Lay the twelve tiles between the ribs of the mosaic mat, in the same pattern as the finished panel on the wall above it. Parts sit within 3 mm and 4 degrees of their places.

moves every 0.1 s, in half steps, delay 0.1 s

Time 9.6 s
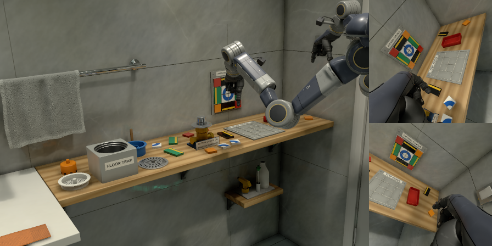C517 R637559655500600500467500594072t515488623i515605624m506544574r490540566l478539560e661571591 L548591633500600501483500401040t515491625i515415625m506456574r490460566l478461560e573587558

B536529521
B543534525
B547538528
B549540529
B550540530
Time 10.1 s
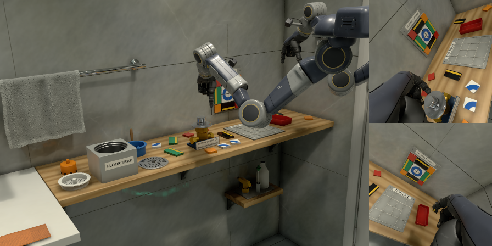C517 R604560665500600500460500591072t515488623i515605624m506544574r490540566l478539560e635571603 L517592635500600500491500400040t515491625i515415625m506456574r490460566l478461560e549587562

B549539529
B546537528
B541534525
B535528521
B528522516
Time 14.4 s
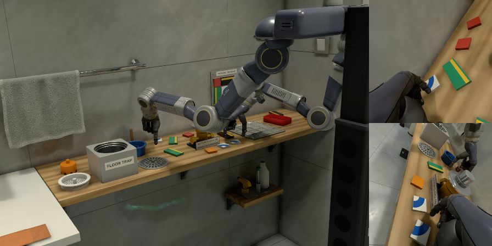C517 R546634650500600500401500484040t515509624i515584625m506544575r490540566l479539559e626608610 L460634650500600500506500400040t515491625i515415625m506456574r490460566l478461560e516593573

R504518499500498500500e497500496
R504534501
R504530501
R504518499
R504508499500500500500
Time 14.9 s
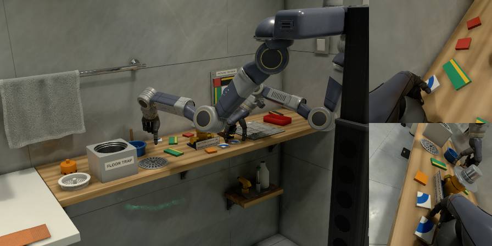C517 R546640651500600500401500483040t515509624i515584625m506544575r490540566l479539559e627608609 L460634650500600500506500400040t515491625i515415625m506456574r490460566l478461560e516593573

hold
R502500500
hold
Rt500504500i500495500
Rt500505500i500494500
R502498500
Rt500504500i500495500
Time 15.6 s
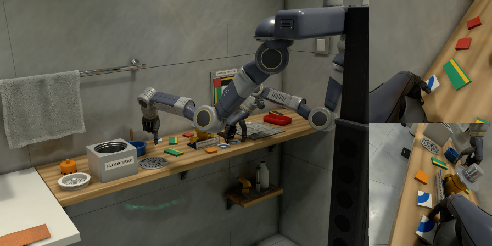C517 R546640651500600500401500483034t515513624i515580625m506544575r490540566l479539559e627608609 L460634650500600500506500400040t515491625i515415625m506456574r490460566l478461560e516593573

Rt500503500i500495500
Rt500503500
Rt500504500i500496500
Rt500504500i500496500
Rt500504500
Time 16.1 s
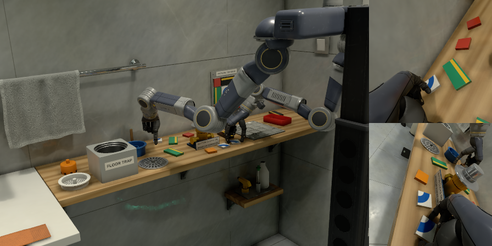C517 R546640651500600500401500483027t515517624i515575625m506544575r490540566l479539559e627608609 L460634650500600500506500400040t515491625i515415625m506456574r490460566l478461560e516593573

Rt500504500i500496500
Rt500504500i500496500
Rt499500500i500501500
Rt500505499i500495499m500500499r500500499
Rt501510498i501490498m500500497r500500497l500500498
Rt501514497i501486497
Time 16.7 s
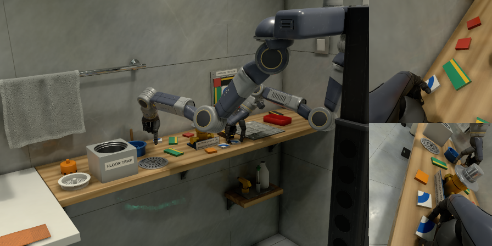C517 R546640651500600500401500483023t515520624i515572625m506544574r490540566l479539559e627608609 L460634650500600500506500400040t515491625i515415625m506456574r490460566l478461560e516593573

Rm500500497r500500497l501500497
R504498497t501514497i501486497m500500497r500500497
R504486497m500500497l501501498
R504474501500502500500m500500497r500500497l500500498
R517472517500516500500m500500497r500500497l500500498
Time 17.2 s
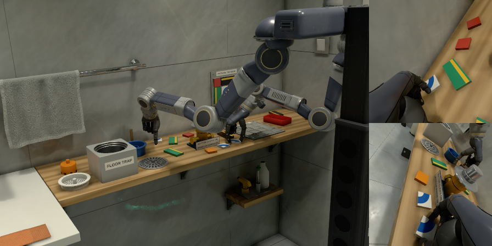C517 R547638650500600500401500483021t515522624i515572625m506544569r490540561l479540556e627609609 L460634650500600500506500400040t515491625i515415625m506456574r490460566l478461560e516593573

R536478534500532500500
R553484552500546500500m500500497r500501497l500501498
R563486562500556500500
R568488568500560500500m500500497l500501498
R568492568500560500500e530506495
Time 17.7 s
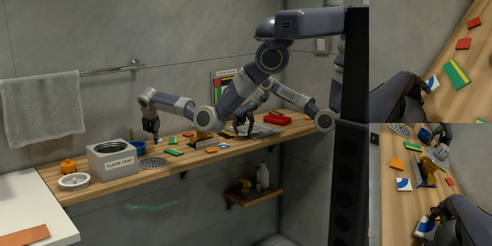C517 R560633665500600500404500527021t515522624i515572625m506544565r490540558l478541552e635611609 L461634650500600500506500400040t515491625i515415625m506456574r490460566l478461560e516593573

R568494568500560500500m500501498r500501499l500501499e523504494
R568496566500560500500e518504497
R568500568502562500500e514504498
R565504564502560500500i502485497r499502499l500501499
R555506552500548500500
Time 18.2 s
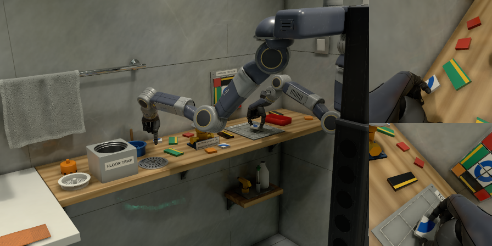C517 R578633683500600500434500575021t515522624i515571625m506545563r490542556l478542551e640612608 L460634650500600500506500400040t515491625i515415625m506456574r490460566l478461560e516593573

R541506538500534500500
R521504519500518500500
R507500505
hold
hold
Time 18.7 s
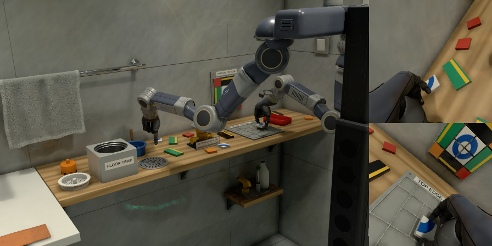C517 R584634688500600499447500585021t515522624i515571625m506545563r490543556l478542551e640612608 L460634650500600500506500400040t515491625i515415625m506456574r490460566l478461560e516593573

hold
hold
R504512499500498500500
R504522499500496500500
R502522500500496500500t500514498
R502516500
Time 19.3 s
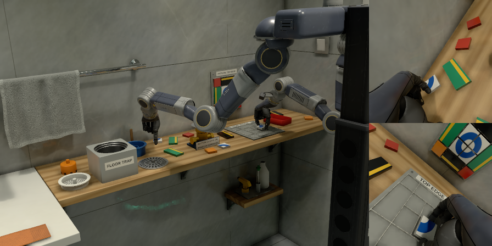C517 R584638688500600499445501584021t515521624i515571625m506545563r490543556l478542551e642613608 L460634650500600500506500400040t515491625i515415625m506456574r490460566l478461560e516593573

hold
hold
Rt500511498i502490498 L503492518500500510500
Rt500504499i501496499 L505486540497500521500
Rt500499500i500501500 L510490559497498531500
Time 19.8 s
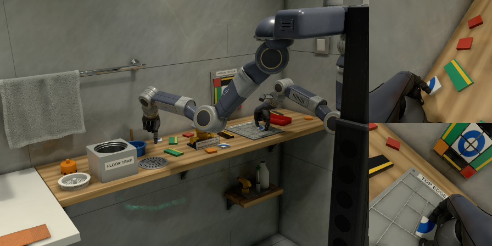C517 R584638688500600500445500583022t515521625i515571625m506545563r490543556l478542551e643613608 L460633653495600500506500400040t515491625i515415625m506456574r490460566l478461560e516593573

R504496499t500498500i499502500 L512500569498498537500
R504484499t500497500i500503500 L512508559497500531500
R506472501t500496500i500504500 L509510541500500522500
R524464512502508500500t500496500i500504500m500499505r500498504l501498503 L505508519500500512500
R547462527502516498500i500503500m500498507r500499504l501497504
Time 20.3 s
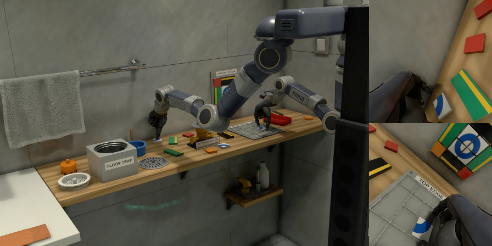C517 R585635689500600500445500584028t515517625i515575625m506545563r490543556l478542551e641612609 L461634667470595498507500400040t515491625i515415625m506456574r490460566l478461560e519594579

R572460543501522496500m500499509r500498507l500498504e463492506 L502498500
R592462555503528493500m500500506l501498503e457490511
R604472562503532493500m500501504r500500504l501498503e461490519
R606484565503534491500m500500502r500500502l501499503e464490526
R606494565503534491500r500500502e463488533
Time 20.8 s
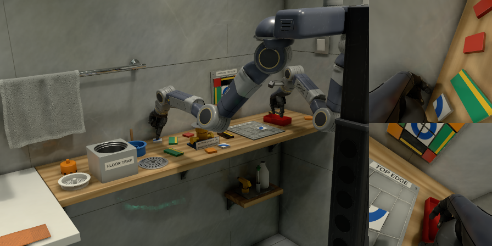C517 R610625705506600501471501596030t515515625i515578625m506544573r490541564l479538557e631610613 L461634667469595498506500400040t515491625i515415625m506456574r490460566l478461560e519594579

R606498563503532491500m500500501r500500502e464486537
R606504563503532491500l500500501e465484544
R606512563503534491500r500500501l500500501e470484552
R604524564503532491500e479484554 Le495498497
R597534561503530491500
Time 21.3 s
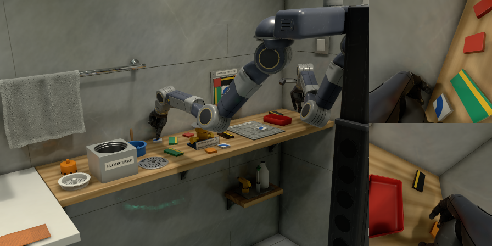C517 R636627720513599499499501600031t515515625i515578625m506544574r490541566l478538559e624607623 L461635667469595498506500400040t515491625i515415625m506456574r490460566l478461560e519594579

R575536546501524492500l501501501
R552532532501516494500
R527518516502508498500 L502498498
hold
hold
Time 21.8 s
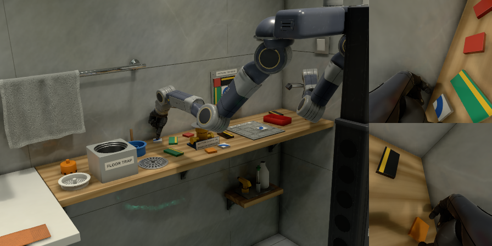C517 R652635730517599497515501599031t515515625i515578625m506544574r490540566l479539560e623604633 L461634667469595498506500400040t515491625i515415625m506456574r490460566l478461560e519594578

hold
hold
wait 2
R500500498 L500500498
hold
L502498498
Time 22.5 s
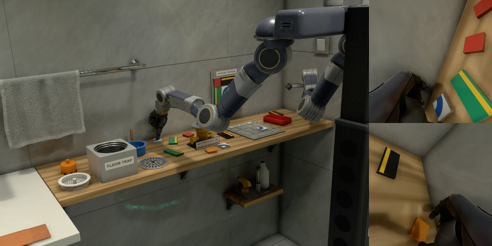C517 R651635729517599497515500599031t515515625i515578625m506544574r490540566l479539560e623604632 L461635667469595498506499400040t515491625i515415625m506456574r490460566l478461560e519594578

hold
hold
L502516498500498502500
L502532498
L502530498
L502518500
